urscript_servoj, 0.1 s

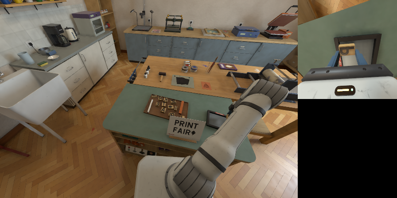R joints 46 56 75 0 49 -116, 516 -474 62, 0 0 -100, -94 35 0, 49. Torso joints 537. Base. Camera 4 155 769, 69 4 -73, 6 -100 0
servoj([0.8046, 0.9794, 1.3061, 0.0009, 0.8564, -2.0171])
rq_move(141)
set_torso([0.537])
set_base([0.000, 0.000, 0.0000])

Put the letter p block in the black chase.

servoj([0.8053, 0.9957, 1.3015, 0.0050, 0.8405, -2.0164])
rq_move(159)
